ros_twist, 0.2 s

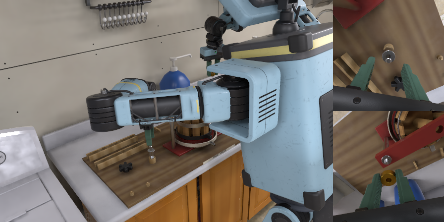R 425 -101 310, 14 -6 -99, 31 95 -1, 26. L 419 270 127, 1 0 -100, -70 71 -1, 48. Base. Camera -395 777 679, 73 -54 -42, -62 -78 -8

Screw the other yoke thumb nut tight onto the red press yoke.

right_twist: {linear: {x: 0.000, y: -0.005, z: -0.061}, angular: {x: 0.00, y: 0.00, z: 0.00}}
right_gripper: {position: 0.000}
left_twist: {linear: {x: 0.000, y: 0.000, z: 0.000}, angular: {x: 0.00, y: 0.00, z: 0.00}}
left_gripper: {position: 0.048}
cmd_vel: {linear: {x: 0.000, y: 0.000}, angular: {z: 0.00}}
